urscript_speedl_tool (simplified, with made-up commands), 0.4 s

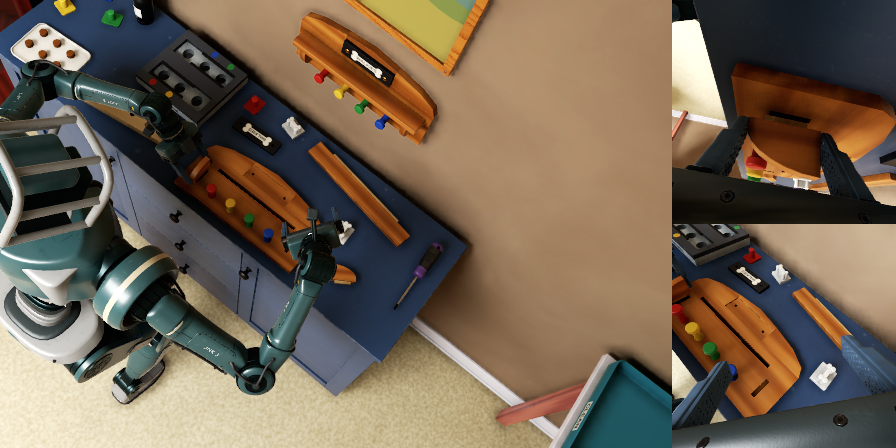R 167 1446 610, -1 64 77, 92 -29 26, 110. L -115 1624 812, 48 80 -37, 61 0 79, 69. Base. Camera 1671, 14 91 38, 99 -16 0

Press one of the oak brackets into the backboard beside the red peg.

right: speedl(in_tool([0.000, 0.000, 0.000, 0.00, 0.00, 0.00]), a=5)
right: rq_move(0)
left: speedl(in_tool([0.013, 0.009, 0.025, -0.01, 0.03, -0.01]), a=5)
left: rq_move(118)
set_base([0.000, 0.000, 0.000])
